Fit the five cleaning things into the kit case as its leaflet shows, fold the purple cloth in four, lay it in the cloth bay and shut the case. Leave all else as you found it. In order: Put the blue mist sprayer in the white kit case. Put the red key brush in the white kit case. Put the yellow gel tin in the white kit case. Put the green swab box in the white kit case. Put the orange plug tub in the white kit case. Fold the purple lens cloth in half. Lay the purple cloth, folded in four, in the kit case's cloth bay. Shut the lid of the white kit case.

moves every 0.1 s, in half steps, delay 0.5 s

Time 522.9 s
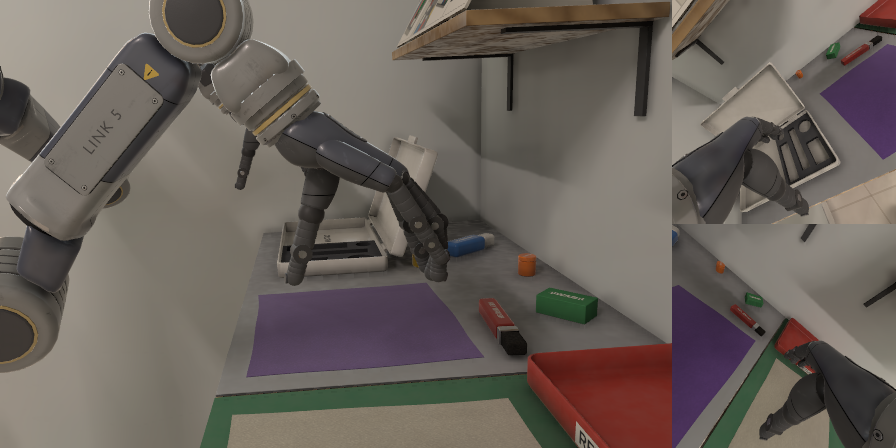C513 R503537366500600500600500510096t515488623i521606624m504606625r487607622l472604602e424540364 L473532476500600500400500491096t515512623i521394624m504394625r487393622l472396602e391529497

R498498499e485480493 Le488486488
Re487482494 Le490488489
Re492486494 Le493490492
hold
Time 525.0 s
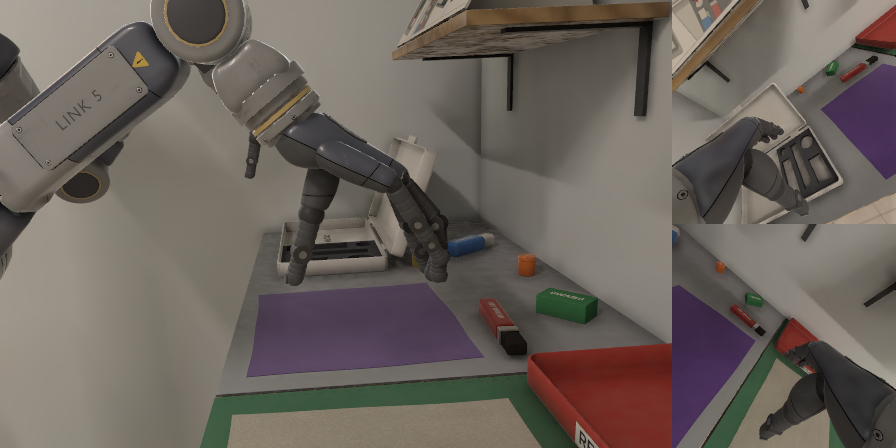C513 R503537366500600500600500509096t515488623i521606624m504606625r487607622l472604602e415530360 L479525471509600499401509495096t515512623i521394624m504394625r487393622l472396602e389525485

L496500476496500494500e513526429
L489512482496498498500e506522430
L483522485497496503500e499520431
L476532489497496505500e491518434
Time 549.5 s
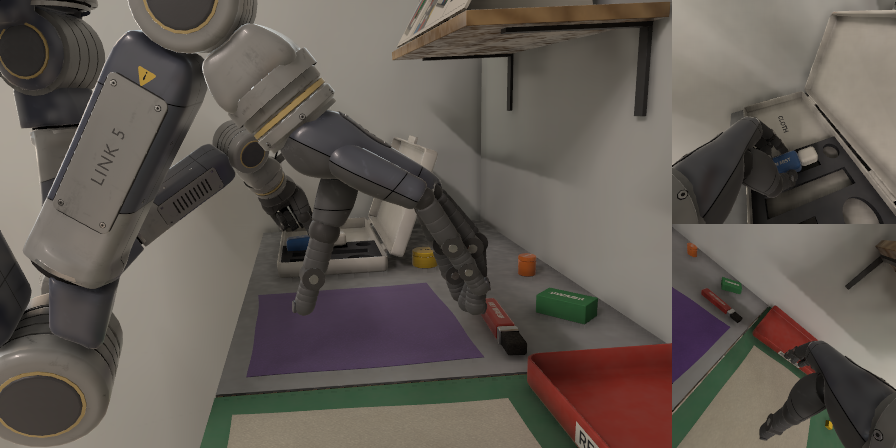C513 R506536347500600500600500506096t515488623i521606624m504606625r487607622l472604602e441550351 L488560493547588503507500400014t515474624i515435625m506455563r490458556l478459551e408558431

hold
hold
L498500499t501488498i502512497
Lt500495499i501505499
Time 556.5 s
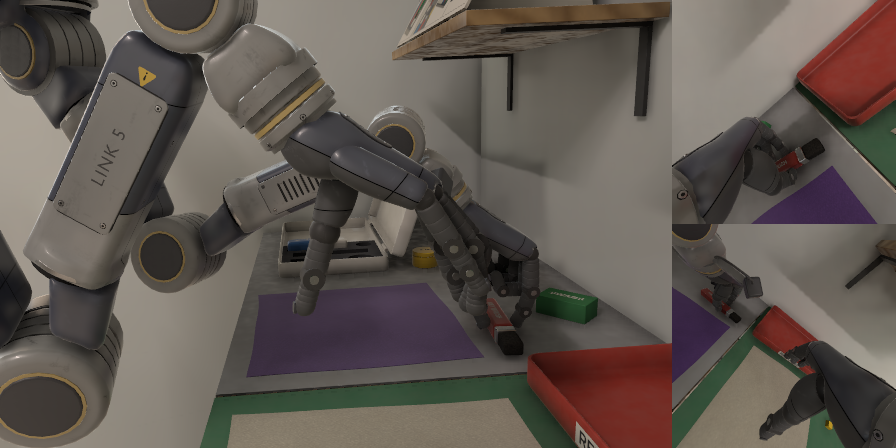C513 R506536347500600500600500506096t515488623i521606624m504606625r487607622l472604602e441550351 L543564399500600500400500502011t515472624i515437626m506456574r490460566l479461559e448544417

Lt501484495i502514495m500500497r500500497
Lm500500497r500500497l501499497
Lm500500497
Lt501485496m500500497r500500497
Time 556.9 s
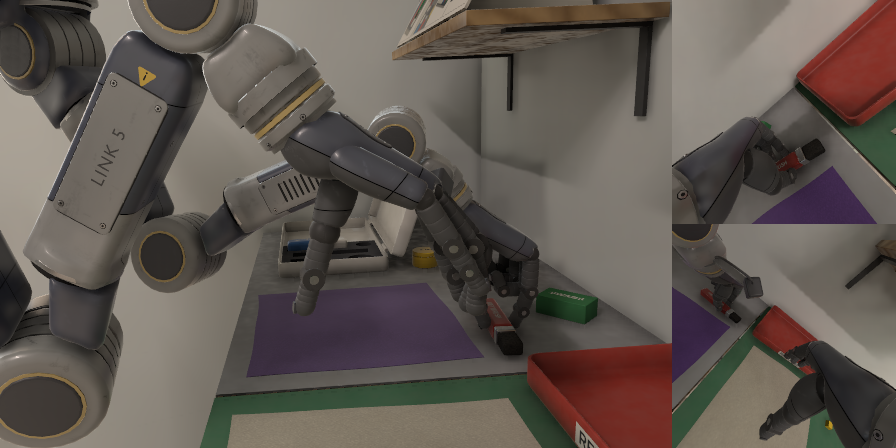C513 R506536347500600500600500506096t515488623i521606624m504606625r487607622l472604602e441550351 L544564399500600500400500502009t515472624i515439626m506456573r490460565l479461559e448544417

L497496501m500500497r500499497l500500498
L497484501
L497468503m500500497r500499497l500500498
L492450510500496500500
L483440521500488500500
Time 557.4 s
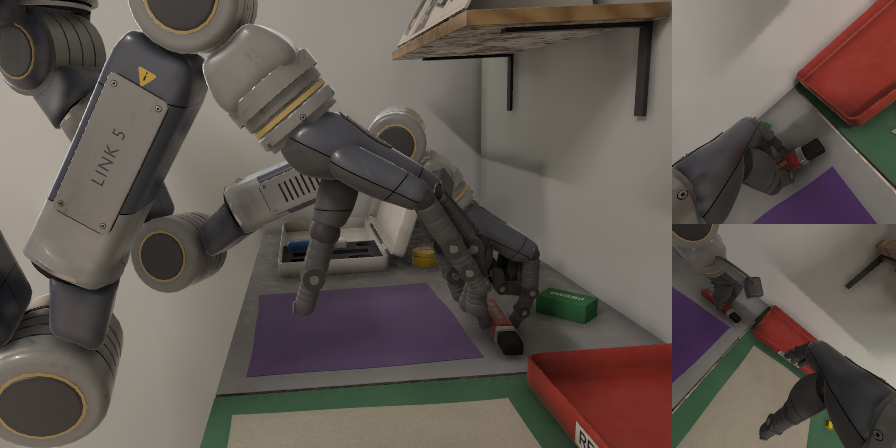C513 R506536347500600500600500506096t515488623i521606624m504606625r487607622l472604602e441550351 L544564399500600500400500502008t515471624i515439625m507456569r490460561l479460555e448544417

L469454539500478500500t502485496m500499498r499499499l500499499
L457478556500468500500
L452492564499464502500
L451496566499464502500r500498499l500499500
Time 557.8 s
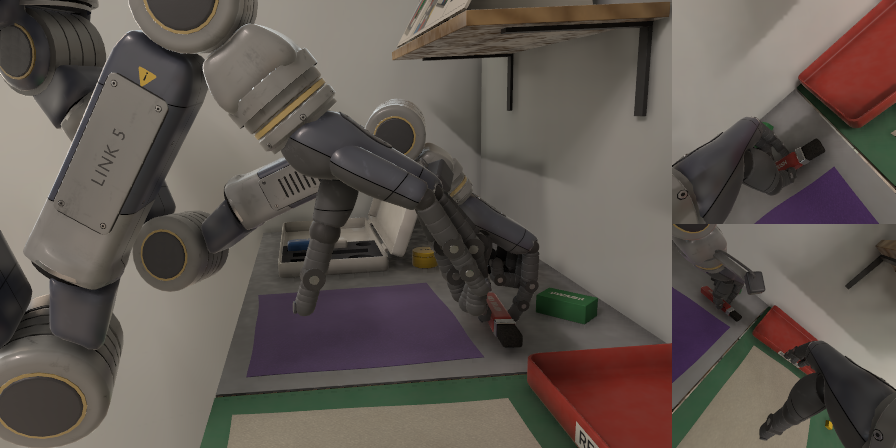C513 R506536347500600500600500506096t515488623i521606624m504606625r487607622l472604602e441550351 L543561400500600500400500502008t515471624i515439625m507456566r490459558l479460553e449544417

L451498566500464500500
L452498564500462500500
L454498565502462501500e480510502
L454498565502464501500
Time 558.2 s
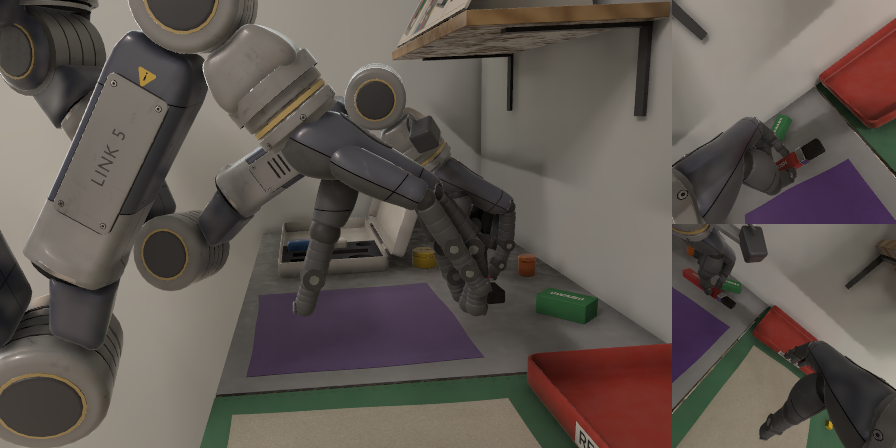C513 R506537347500600500600500506096t515488623i521606624m504606625r487607622l472604602e441550351 L538552408500600500401500486009t515471624i515439625m507455563r490458556l478459551e448544417

L453496563499464502500
L452498564499464502500
L454498565502464501500
L454498563502464501500
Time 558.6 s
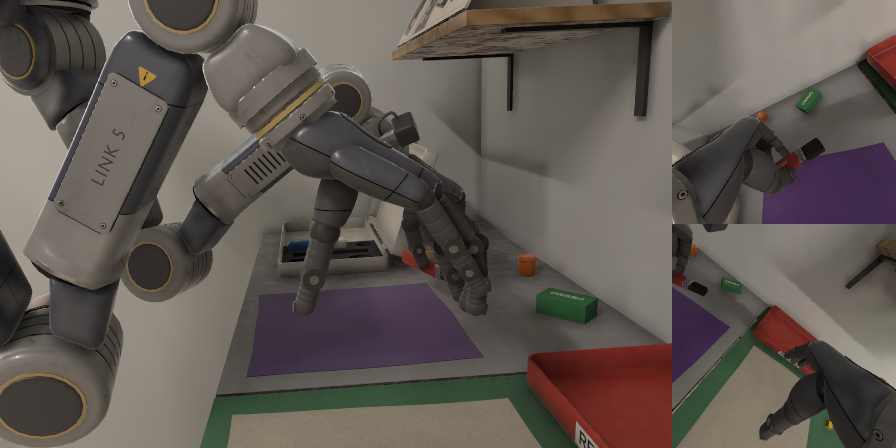C513 R506536347500600500600500506096t515488623i521606624m504606625r487607622l472604602e441550351 L527551422501600499409500459009t515471624i515439625m507455563r490457556l478458551e442548420

L456496564500464500500
L460498566500464500500
L463498563500464500500
L465498563500462500500
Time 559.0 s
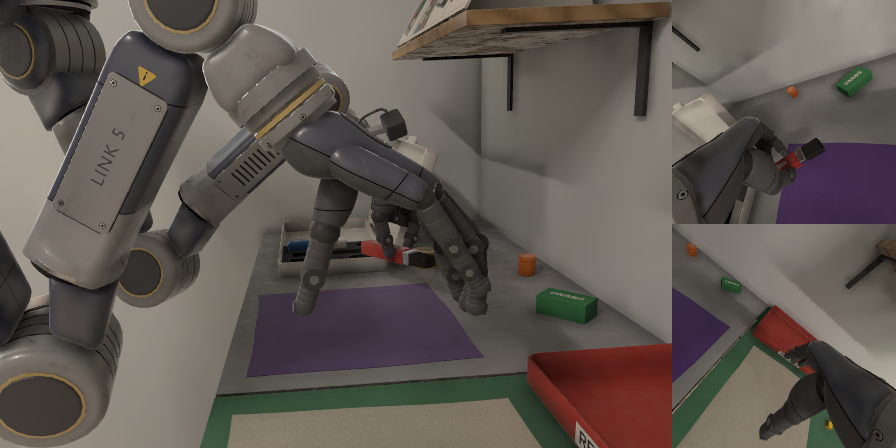C513 R506536347500600500600500506096t515488623i521606624m504606625r487607622l472604602e441550351 L517551436500600499423500436009t515471624i515439625m507455563r490457556l478458551e438551421

L470500563501464498500
L473500565501464498500
L473500565499464497500
L476500564499464497500
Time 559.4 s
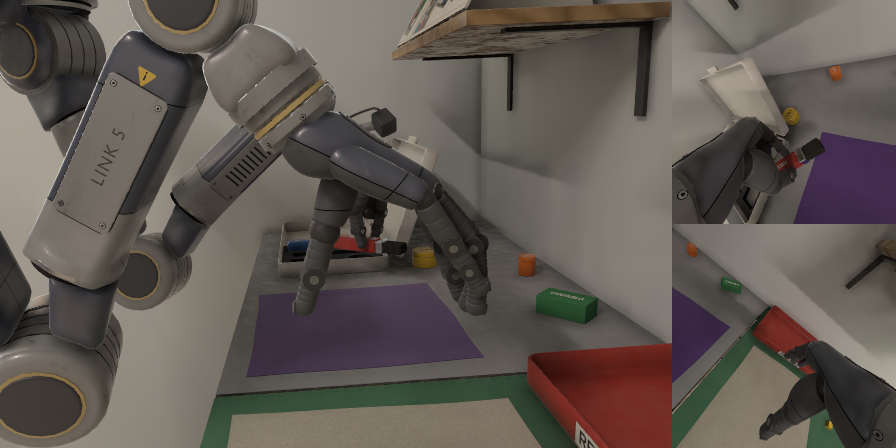C513 R506536347500600500600500506096t515488623i521606624m504606625r487607622l472604602e441550351 L508551450501600500443500418009t515471624i515439625m507455563r490457556l478458551e435552423

L477502562501464498500
L477504560501464498500
L480516548501472498500
L485526535501480498500
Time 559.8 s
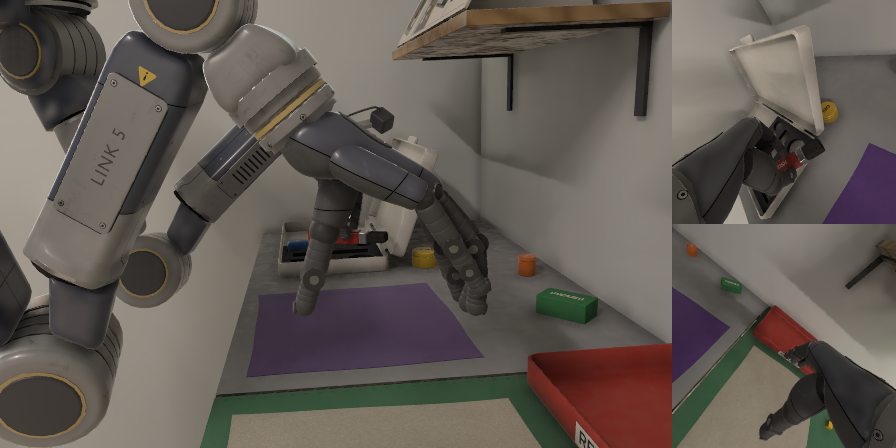C513 R506536347500600500600500506096t515488623i521606624m504606625r487607622l472604602e441550351 L502551465502600500468500405009t515471624i515439625m507455563r490457556l478458551e436552425

L490530520500488500500
L494526508
L497514501
hold
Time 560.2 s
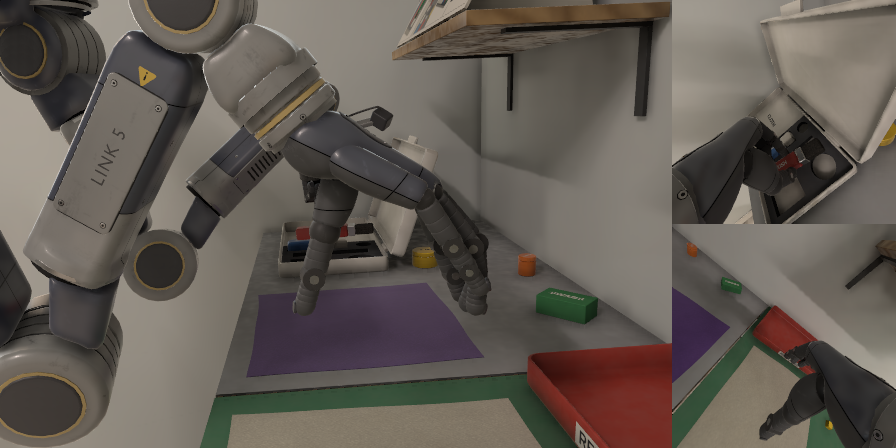C513 R506536347500600500600500506096t515488623i521606624m504606625r487607622l472604602e441550351 L497552478503600500495500400009t515471624i515439625m507455563r490457556l478458551e439551427

L498498499
hold
hold
L498498499501498498500
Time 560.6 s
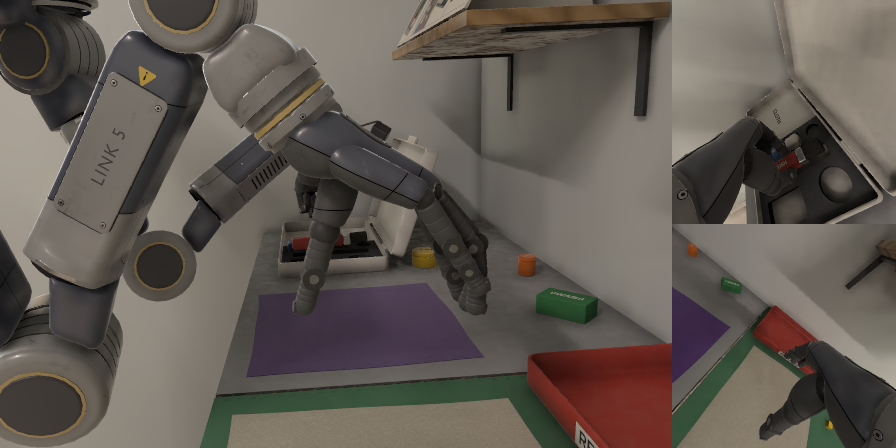C513 R506536347500600500600500506096t515488623i521606624m504606625r487607622l472604602e441550351 L495558484504600500505500400009t515471624i515439625m507455563r490457556l478458551e437552428

hold
hold
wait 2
L501500498
L501502498500498500500
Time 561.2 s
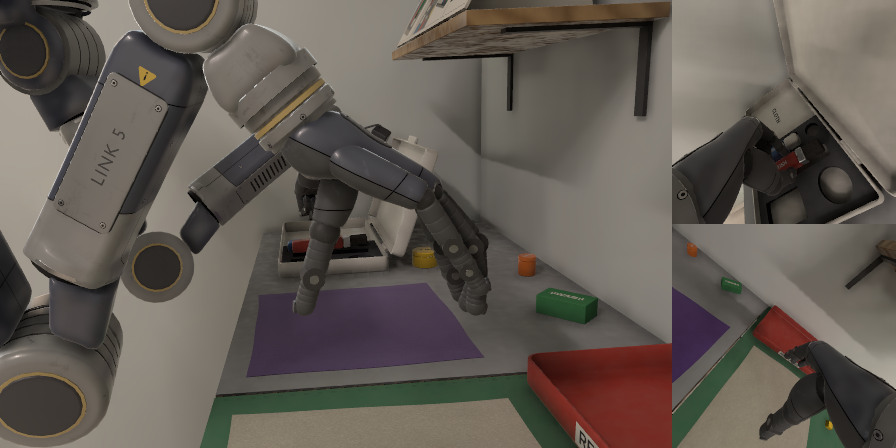C513 R506536347500600500600500506096t515488623i521606624m504606625r487607622l472604602e441550351 L495558484504600500506500400009t515471624i515439625m507455563r490457556l478458551e437552428

L499504497
L499506497500498500500
L498508499
L496508498
L496506498
L498504499501500503500
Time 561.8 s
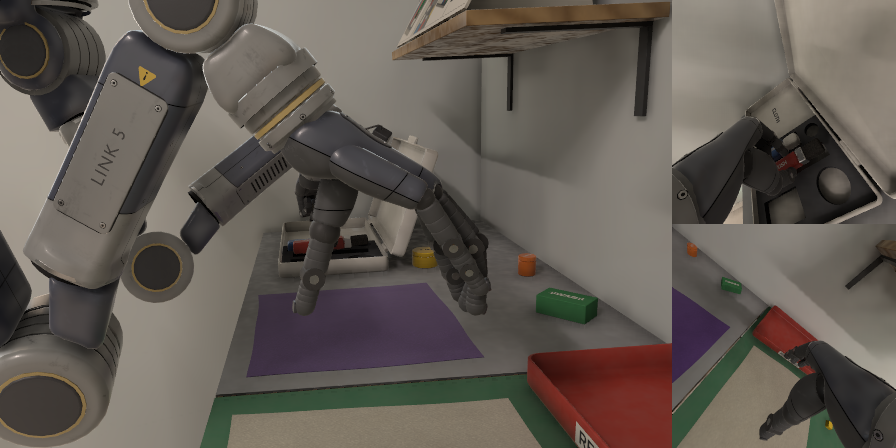C513 R506536347500600500600500506096t515488623i521606624m504606625r487607622l472604602e441550351 L495559484504600500507500400009t515471624i515439625m507455563r490457556l478458551e437552428

L498504499500500504500
L500504500500500506500
L502502501499500508500
L501502498
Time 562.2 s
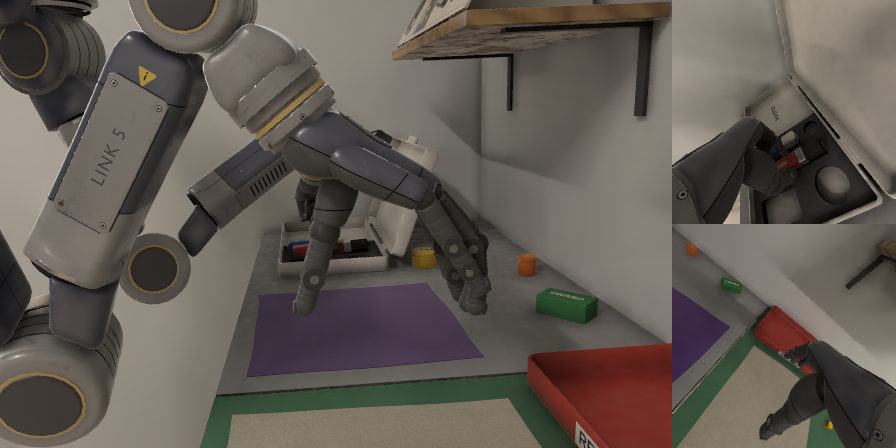C513 R506536347500600500600500506096t515488623i521606624m504606625r487607622l472604602e441550351 L495561483504600500507500400009t515471624i515439625m507455563r490457556l478458551e436552428

L498500499
hold
hold
Lt500492498i501507498
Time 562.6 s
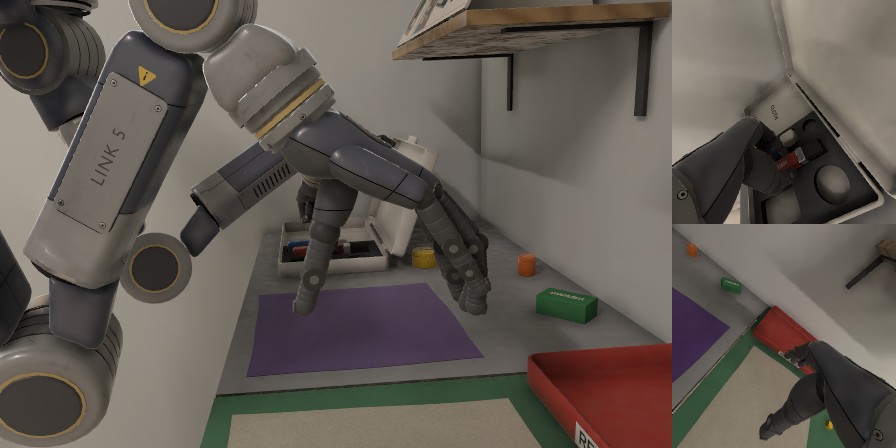C513 R506536347500600500600500506096t515488623i521606624m504606625r487607622l472604602e441550351 L495562483500600500507500400009t515471624i515439625m507455563r490457556l478458551e436552428

Lt500499500i500500501
L498498499t500501500i500498500
Lt500503500i500497500
Lt500503500
hold
Lt501500500i499498500
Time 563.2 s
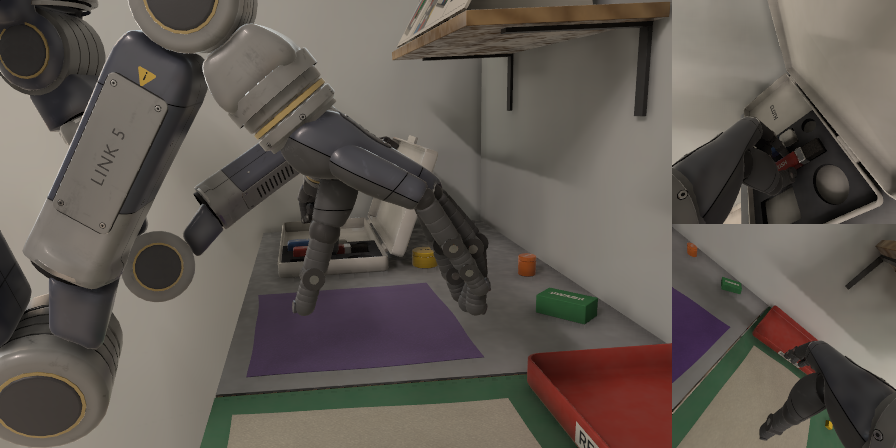C513 R506536347500600500600500506096t515488623i521606624m504606625r487607622l472604602e441550351 L495562483499600500507500400009t515471624i515439625m507455563r490457556l478458551e437552428

Lt500499500
hold
L498498499i500499500
L499490497
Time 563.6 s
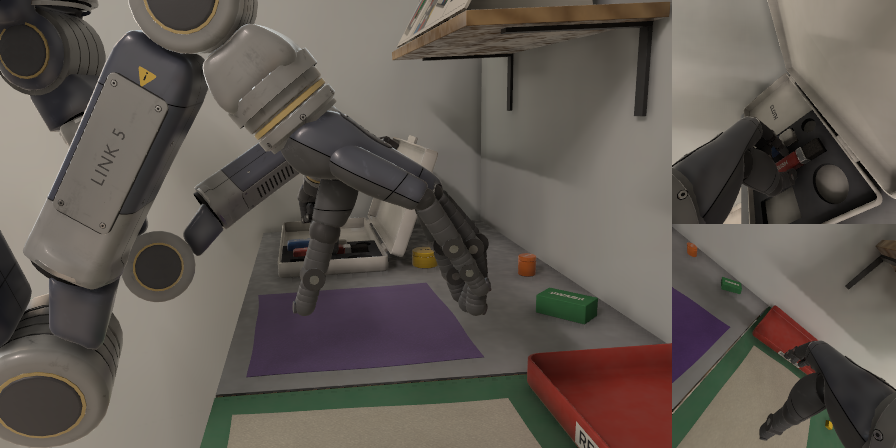C513 R506536347500600500600500506096t515488623i521606624m504606625r487607622l472604602e441550351 L495562483499600500507500400013t515474624i515436626m507455563r490457556l478458551e437552428

L500478494501500503500
L508470480500506506500t500507500i500491500m500500502r500501502l500501501
L520472456500514511500t500515500i500483500m500500504r500502506l500501503
L531478431499520517500t500516500i500482500m500502508r500502504l500501503
L540488413500524522500m500502508r500503504l501502506e532480465
L545494406503526525500m499501507r500502504e532472444
